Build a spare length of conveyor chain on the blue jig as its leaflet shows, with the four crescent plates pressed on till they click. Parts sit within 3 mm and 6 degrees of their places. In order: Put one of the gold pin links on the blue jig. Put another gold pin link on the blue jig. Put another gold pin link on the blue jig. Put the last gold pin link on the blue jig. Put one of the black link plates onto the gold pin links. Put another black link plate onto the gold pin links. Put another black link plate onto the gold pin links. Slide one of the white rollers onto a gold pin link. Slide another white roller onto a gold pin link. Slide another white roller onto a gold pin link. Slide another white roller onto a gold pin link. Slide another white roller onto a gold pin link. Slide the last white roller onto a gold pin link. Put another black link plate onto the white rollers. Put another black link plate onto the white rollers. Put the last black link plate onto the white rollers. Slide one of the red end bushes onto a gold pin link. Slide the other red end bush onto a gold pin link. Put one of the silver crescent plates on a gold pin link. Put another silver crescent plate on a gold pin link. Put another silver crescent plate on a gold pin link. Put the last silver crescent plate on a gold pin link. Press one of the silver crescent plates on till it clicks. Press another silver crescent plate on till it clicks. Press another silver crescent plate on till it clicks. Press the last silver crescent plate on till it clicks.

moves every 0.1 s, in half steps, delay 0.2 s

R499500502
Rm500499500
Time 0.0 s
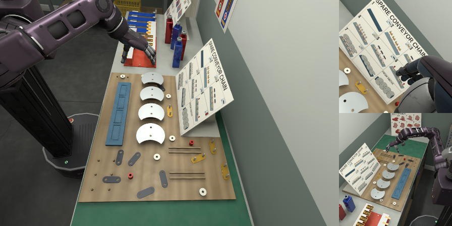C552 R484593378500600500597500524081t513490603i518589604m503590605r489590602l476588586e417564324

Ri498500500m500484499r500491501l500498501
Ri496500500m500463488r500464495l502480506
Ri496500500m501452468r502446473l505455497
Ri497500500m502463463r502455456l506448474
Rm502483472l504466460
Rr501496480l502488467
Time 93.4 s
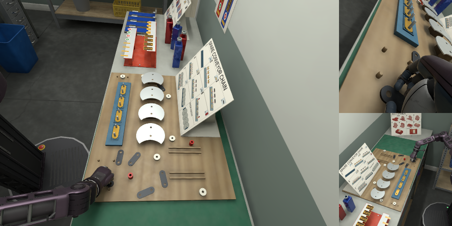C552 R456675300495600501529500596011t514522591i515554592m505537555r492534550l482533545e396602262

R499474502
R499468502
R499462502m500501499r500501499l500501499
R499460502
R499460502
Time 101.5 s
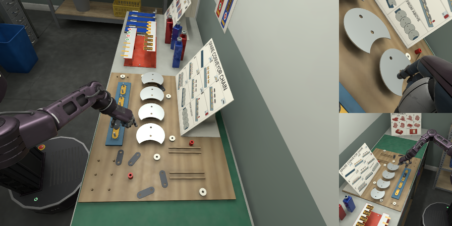C552 R474651345493597479597511519059t513491604i513587605m505537562r492534555l482533550e423586292

R552494429467478510500t500499500
R551496430467478510500e506496516
R548496431467476510500
R548496431469476511500
R546500433471480512500
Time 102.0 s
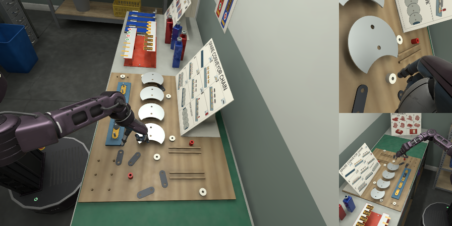C552 R489650323491585448589531535061t512489603i513589604m505537562r492534555l482533550e424585295

R544504438475484509500
R541506444480486507500
R532508455485488505500
R521508465488492502500
R510504482494496500500
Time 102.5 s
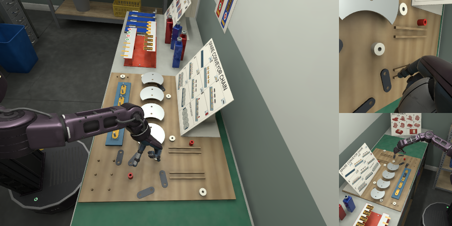C552 R501651307492572431580546539061t512489603i513589604m505537562r492534555l482533550e428590301

R502500494498498499500
hold
hold
hold
hold
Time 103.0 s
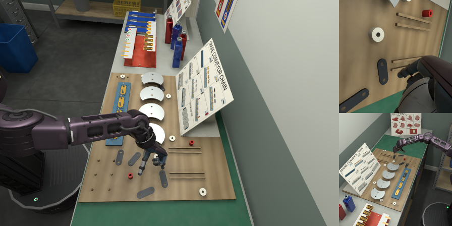C552 R502652304493571429579547540061t512489603i513589604m505537562r492534555l482533550e428591301

R497496501
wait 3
R497508503
R497520503
R498534504
R499540502
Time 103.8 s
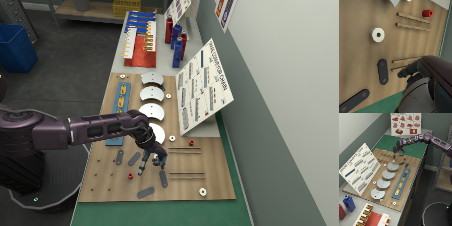C552 R502653304493571429579547540061t512489603i513589604m505537562r492534555l482533550e428592302

R499538502
R497534501
R497528501
R497522501
R497518501
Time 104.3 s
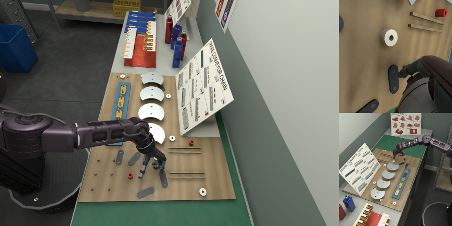C552 R502663304493571429579547539061t512489603i513589604m505537562r492534555l482533550e429598303

R499512502
R497506501
hold
hold
hold
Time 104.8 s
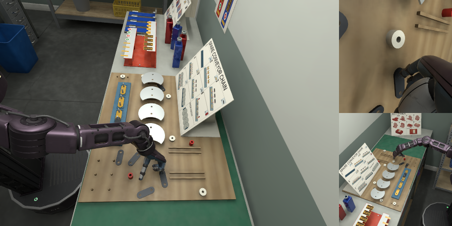C552 R502666304494571430579547540061t512489603i512589604m505537562r492534555l482533550e429599304

hold
R497500503
R496500505
R493500506i501501500
R491498507
R487498510
R485498511
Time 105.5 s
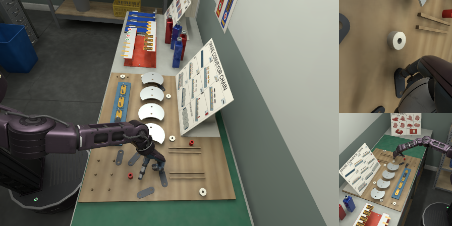C552 R501666306494571429579547540061t512489603i512589604m505537562r492534555l482533550e429599303

R482500512
R482500512
R482498512
R485496511i502500500
R490494509
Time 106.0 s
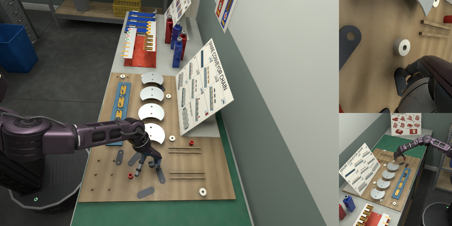C552 R498666308494571430579547540061t512489603i512589604m505537562r492534555l482533550e428597301

R493490506
R497482503i500502499
R497472501i499503499
R497462501i499503499
R497454501
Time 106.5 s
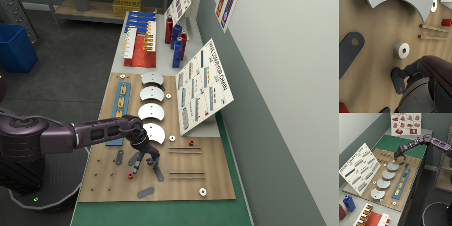C552 R497662309494571429579547540060t513489603i513587605m505537562r492534555l482533550e428595300

R497450501
R497454501
R497462501
R497478501
hold
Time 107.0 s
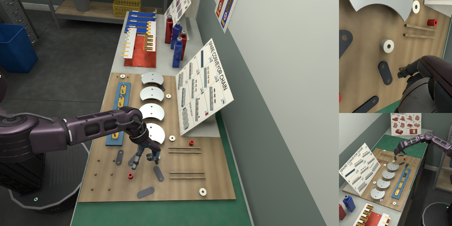C552 R497651309494571430579547540061t513489603i513589604m505537562r492534555l482533550e427590298

hold
hold
R502480501507502499500t500508501i499492501
R506458500516504498500t500512497i499488497
R508442501523504497500t500512495i500489495e489478485
R510436502529504497500t500512488i500488486e489478485
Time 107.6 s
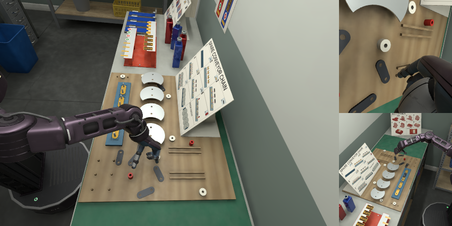C552 R497649309493573432579545540055t513493604i513584605m505537562r492534555l482533550e426589297

R511436500532506496500t500511488i500490489e489480485
R513440499535508495500t501511492i501490493e489488485
R513448501535508495500t500503499i500501500
R513458501532506496500t500505499i501495499m500500499r500500499l500500499
R511468500526504496500t500501499i500498499m500500501r500500501l500501500
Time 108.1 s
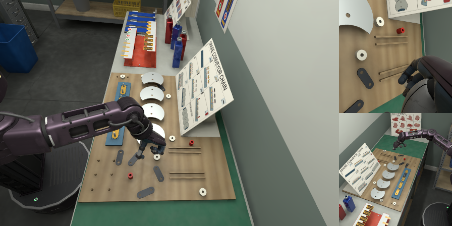C552 R501633310493590458584529547026t513513591i513566592m505537562r492534555l482533550e423585293

R508478501519504497500t500504498i501494498m500500499r500500499
R504488502512502498500i500498500m500500501r500500501l500500501
Rt500501500i500498500m499500500
Rt500501500m500500501
Ri500497500m500500499
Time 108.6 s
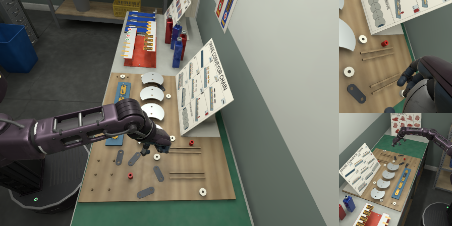C552 R503628310494596472585520549021t513516590i514562591m505537562r492534555l482533550e423585293

Rt500499500i500500501m501500500
R497508501t501500500i500501500e500508500
R497522501m500500501e500524500
R497538501t500501500e499540497
R497548501e499544497
R497546501e499544497
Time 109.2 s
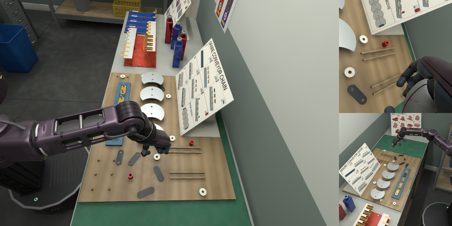C552 R503633310494596472585520549020t514516590i514562591m506537563r492534556l482533550e423589293

R497538503e498540499
R497538503e498542499
R497538501e500542500
R497536501e500540500
R497526501e500536500
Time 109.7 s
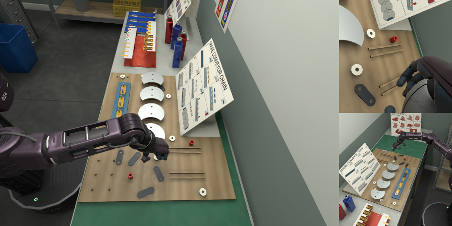C552 R503644310494596472585520549020t513517590i514562591m505537563r492534556l482533550e423600292

Re499522502
hold
hold
hold
hold
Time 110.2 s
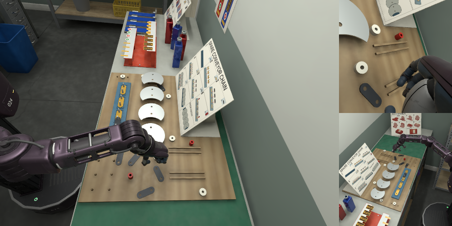C552 R503648310494596472585520549020t513517590i514562591m505537563r492534556l482533550e423605293

R500504500507502499500
R504510500516504498500
R509518499525506497500
R511526500530506495500
R509534499530506495500
